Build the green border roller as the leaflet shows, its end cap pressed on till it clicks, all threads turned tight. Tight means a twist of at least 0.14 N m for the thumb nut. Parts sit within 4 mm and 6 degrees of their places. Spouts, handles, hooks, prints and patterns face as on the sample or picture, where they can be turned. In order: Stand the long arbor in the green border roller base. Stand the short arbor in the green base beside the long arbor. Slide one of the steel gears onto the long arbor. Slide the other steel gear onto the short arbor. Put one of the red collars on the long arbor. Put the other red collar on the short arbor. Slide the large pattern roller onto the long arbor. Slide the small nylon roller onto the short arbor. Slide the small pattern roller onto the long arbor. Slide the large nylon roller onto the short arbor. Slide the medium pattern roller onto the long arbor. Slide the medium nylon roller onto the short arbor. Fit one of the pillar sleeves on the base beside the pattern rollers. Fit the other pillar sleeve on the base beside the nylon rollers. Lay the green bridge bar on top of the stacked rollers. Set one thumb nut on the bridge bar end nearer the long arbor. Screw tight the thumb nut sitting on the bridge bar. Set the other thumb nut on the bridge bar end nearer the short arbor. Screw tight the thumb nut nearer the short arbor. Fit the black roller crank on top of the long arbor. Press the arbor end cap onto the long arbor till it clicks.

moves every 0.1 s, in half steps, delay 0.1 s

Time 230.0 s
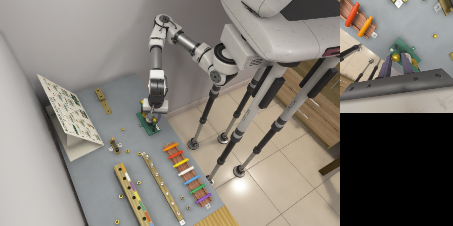C554 R506741408501600500400501492027e509673498

R500500500500390500500e499516502
R500500500500388500500
R500500500500388500500
R500500500500390500500
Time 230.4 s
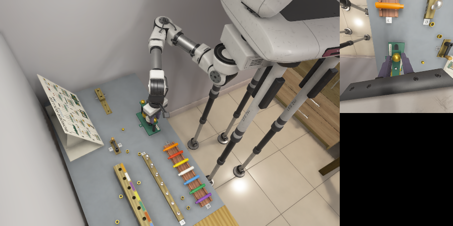C554 R506741408501600500439500421027e508676499

R500500500500390500500
R500500500500388500500
R500500500500388500500
R500500500500390500500
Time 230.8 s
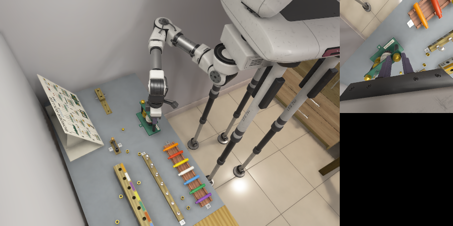C554 R506741408501600500518500402027e508677499

R500500500499390502500e501516503
R500500500499390502500
R500500500500390500500
R500500500502414501500
